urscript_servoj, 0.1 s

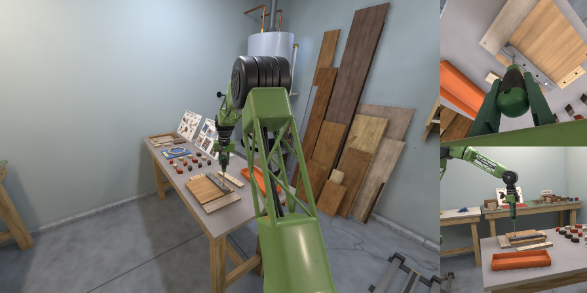R joints 0 33 90 0 58 -169, 884 -6 201, 0 0 -100, 21 98 0, 33. Torso joints 552. Base. Camera 31 177 670, 91 -17 -38, -19 -98 0
servoj([0.0070, 0.5674, 1.5659, 0.0004, 1.0060, -2.9412])
rq_move(175)
set_torso([0.552])
set_base([0.000, 0.000, 0.0000])

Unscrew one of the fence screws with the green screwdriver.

servoj([0.0069, 0.5626, 1.5598, 0.0003, 1.0165, -2.8800])
rq_move(198)
